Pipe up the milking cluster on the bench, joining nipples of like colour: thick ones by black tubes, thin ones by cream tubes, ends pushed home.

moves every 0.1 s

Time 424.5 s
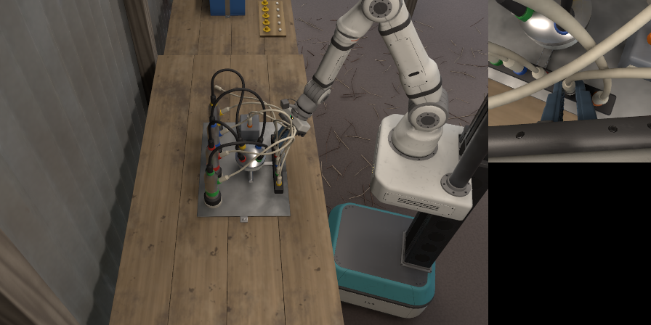C551 R528790509446579472455500589014e591656517

hold
hold
hold
hold
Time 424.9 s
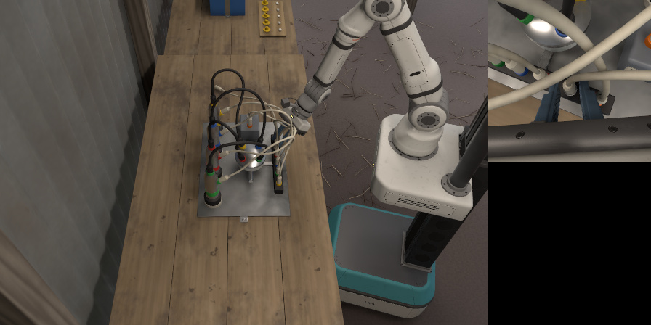C551 R528788509445579472455500589024e591655516

hold
hold
hold
hold
R508492504
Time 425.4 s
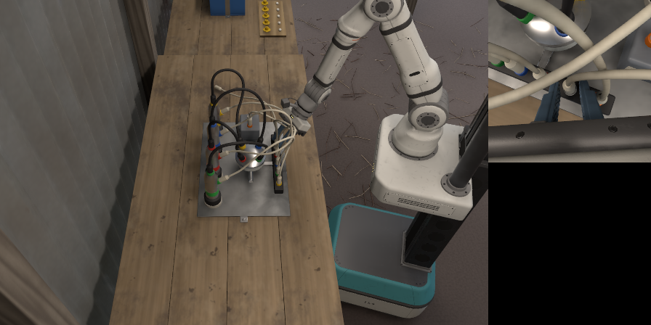C551 R528789509445579472455500589024e591655516

R516483509500500500508
R519478512
R516478513
R514477514
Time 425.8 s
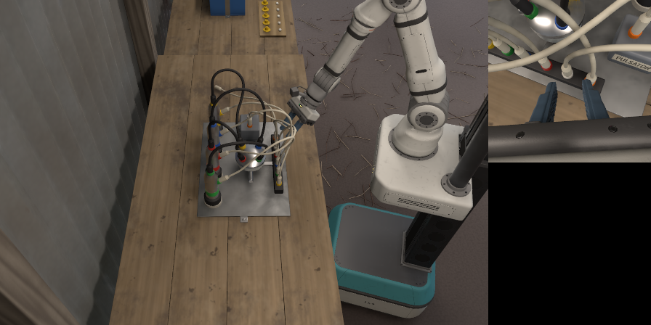C551 R535779514445579472455500589032e602649517

R514475516
R517469521
R517465526501499500500
R513467534505494500500
